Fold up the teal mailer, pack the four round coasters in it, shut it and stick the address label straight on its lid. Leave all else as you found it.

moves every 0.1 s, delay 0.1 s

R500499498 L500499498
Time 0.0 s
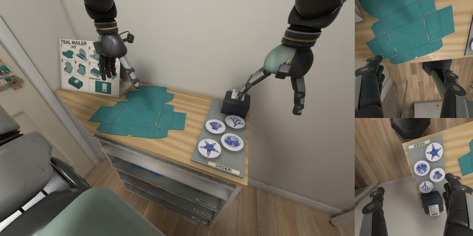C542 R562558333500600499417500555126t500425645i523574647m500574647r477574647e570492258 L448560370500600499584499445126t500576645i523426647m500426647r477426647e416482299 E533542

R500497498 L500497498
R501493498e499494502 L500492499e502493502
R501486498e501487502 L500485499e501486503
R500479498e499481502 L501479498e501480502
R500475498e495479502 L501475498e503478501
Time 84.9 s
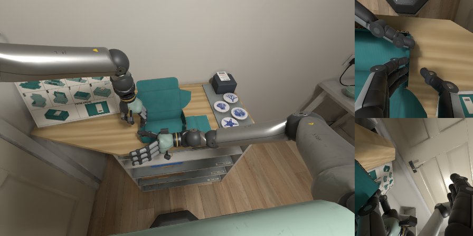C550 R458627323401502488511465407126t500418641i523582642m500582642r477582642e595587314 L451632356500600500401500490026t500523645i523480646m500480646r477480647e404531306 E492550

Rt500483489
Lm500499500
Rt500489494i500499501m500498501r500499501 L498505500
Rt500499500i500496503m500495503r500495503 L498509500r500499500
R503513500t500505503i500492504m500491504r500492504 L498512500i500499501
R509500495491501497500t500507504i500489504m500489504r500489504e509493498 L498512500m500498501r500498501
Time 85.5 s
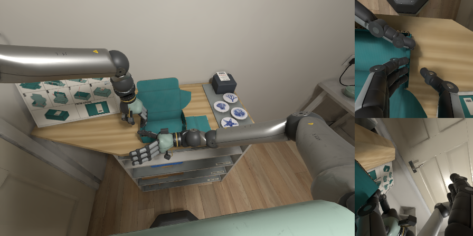C550 R458627324401502488511465407126t500418641i523581643m500581643r477581643e594587314 L451632357501600500401501490025t500523645i523480646m500480646r477480646e404532307 E492550

R515486490490501496500t500509502i500488502m500489502r500488502e520484496 Li500497502m500497502
R524479495489502495500t500509502i500490501m500491501r500490501 Lr500497502
R531478501490504494500i500491500m500491500r500491500 L496511499i500496502m500496502r500496502
R535483505490505493500t500503500i500491500m500491500r500491500 L496506499i500496503m500496503
R536488507489505492500t500504500i500490500m500490500r500490500 L496500499i500496503m500496503r500496502
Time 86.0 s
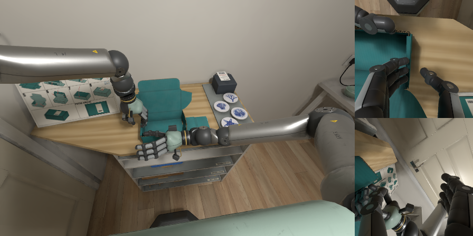C550 R468621322401508492504453412118t500430645i523565647m500565647r477565647e606579310 L452632357502600500400502490025t500523645i523480645m500481645r477481645e403532306 E492550

R536491509488505491500t500507500i500489500m500489500r500489500 L497495499r500497502
R536493510489506490500t500510500i500489500m500488500r500488500e527474480 L500492499m500498501
R536495510489506490500t500511500i500488500m500488500r500488500 L505491496502500499500i500501500m500501500r500501500
R536496511488506490500t500510499i500488500m500488500r500488500 L510493493503500497500i500502499m500502499r500502499
R535498512488506490500t500509499i500488500m500489500r500488500 L510499492503500496500
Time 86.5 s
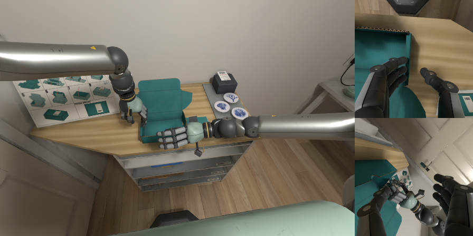C550 R489616326403524500484436425092t500439646i523549646m500549646r477548647e623565296 L452629355501600501401501490029t500523645i523477648m500477648r477477648e403530304 E492550

R534500515488506489500t500509499i500488500m500488500r500488500 L508506494502500496500i500502499m500502499
R533502517488506489500t500510500i500488500m500488500r500488500 L505511496m500501499e499505501
R533502518488507489500t500511500i500495500m500494500r500495500 L502513498501500499500
R532503518488507489500t500512500i500495500m500495500r500495500 L501513499
R532504518488506490500t500511500i500496500m500496500r500497500 L500513498
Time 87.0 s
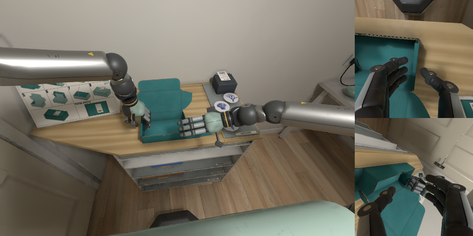C550 R509617335410543504462426445063t500452645i523533647m500533647r477532647e631558286 L456633353506600504401507490026t500523645i523479647m500479647r477478647e401532304 E492550

R531506519489506490500t500511500m500497500 L499508498
R530508521489506489500t500507500i500499500m500499500r500499500e497489507
R528510522489506490500t500506499i500496499m500496499r500496499 L499500499
R527511523490506490500t500501500i500499500m500499500r500499500
R524515522491505491500t500503500
